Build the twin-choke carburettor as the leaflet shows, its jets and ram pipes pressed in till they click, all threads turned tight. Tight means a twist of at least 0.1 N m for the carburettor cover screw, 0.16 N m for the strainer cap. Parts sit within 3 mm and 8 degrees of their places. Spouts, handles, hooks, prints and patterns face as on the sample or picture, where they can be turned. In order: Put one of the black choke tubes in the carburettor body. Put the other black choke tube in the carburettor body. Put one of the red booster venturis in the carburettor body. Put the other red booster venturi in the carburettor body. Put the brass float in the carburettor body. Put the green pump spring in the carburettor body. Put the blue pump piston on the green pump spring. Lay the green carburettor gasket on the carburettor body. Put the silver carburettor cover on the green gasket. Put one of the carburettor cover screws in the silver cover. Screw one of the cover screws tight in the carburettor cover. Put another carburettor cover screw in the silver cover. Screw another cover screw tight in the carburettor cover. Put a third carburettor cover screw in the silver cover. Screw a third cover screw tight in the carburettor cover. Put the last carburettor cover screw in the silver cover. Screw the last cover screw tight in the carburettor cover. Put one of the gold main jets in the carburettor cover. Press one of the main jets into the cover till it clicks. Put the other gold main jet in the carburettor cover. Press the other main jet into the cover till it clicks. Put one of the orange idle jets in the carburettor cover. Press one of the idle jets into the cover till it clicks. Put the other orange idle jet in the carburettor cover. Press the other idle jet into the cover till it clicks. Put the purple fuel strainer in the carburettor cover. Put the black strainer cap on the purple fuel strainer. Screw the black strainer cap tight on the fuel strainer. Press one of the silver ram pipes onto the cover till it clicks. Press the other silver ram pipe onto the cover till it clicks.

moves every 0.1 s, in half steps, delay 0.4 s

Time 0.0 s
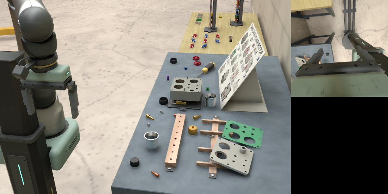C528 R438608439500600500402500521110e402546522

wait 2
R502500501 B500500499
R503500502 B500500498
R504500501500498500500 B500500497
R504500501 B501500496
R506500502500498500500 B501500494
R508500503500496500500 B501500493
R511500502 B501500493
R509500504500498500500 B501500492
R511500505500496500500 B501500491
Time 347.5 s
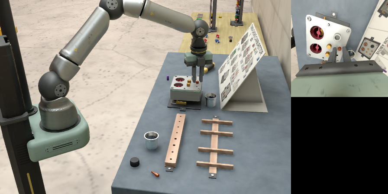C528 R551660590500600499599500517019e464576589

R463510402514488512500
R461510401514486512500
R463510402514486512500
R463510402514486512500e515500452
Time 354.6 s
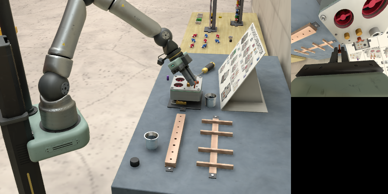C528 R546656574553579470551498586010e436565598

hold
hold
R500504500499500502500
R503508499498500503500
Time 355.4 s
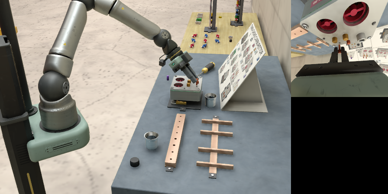C528 R549657583560572464551500586010e434572608

R501506498
hold
hold
R500504500
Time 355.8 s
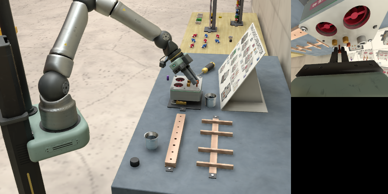C528 R549659583559572464551502586010e436573609

R500506500
R500506500
R500504500498500499510
R500502500500500500509
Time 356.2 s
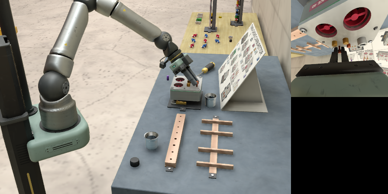C528 R549660583559572464551501586010e436573609

hold
R501500498500500500500
hold
hold
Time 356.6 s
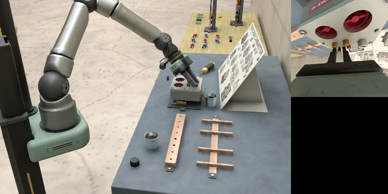C528 R549661583559572463551502586020e436574610

hold
hold
hold
R500502500507500512500
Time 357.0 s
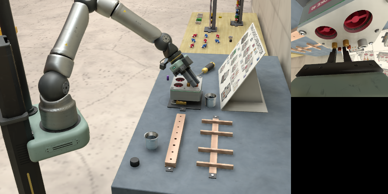C528 R549661583559572464551502586019e436574610

R500502500515500525500
R501502498519500530500
R500500500517500528500
R500500500517500528500
R500500500517500528500
R501502498517500528500
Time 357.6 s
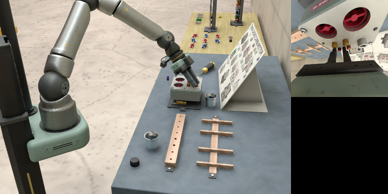C528 R549661583552579468551502586019e440570603

R502502501519500530500
R500502500519500530500
R500502500517500528500
R500502500518500527500
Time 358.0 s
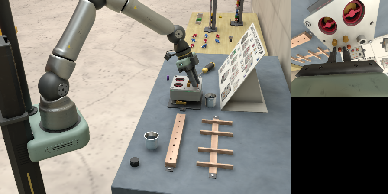C528 R549661582534592479551501586019e449566590

R500502500516500526500
R501500498510500517500
hold
hold
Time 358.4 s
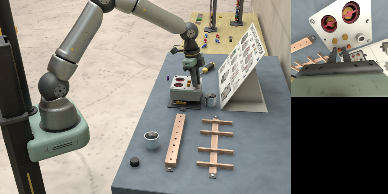C528 R549662583512599492551501586019e459568582

R500500500500500500481
R500500500
hold
hold
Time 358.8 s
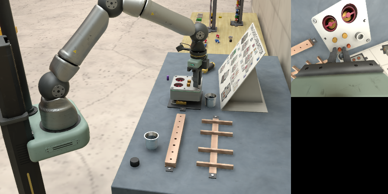C528 R549662583500600500551500586019e465571578

hold
R500506500
R500510500
R500516500
R500520500
R500526500
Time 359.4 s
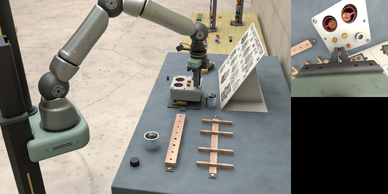C528 R549662583500600500551500586010e465571578

R498528499
hold
R498530499
hold
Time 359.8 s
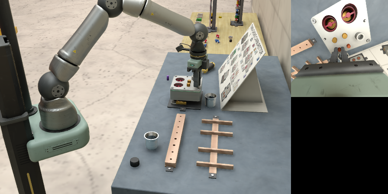C528 R549662583501600500551499586010e465571578

hold
R498520499
R498512499
R498504499
R498498499
R498496499
hold
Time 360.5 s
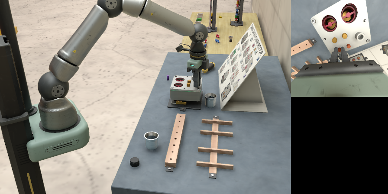C528 R549662583501600501551499586010e465571578

hold
R498496499499500502510
R498496499499500502509
hold
hold
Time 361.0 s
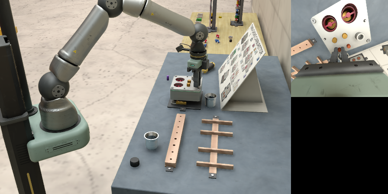C528 R549662583501600500551499586010e465571578

hold
hold
R502486501
R501472503
R493458514
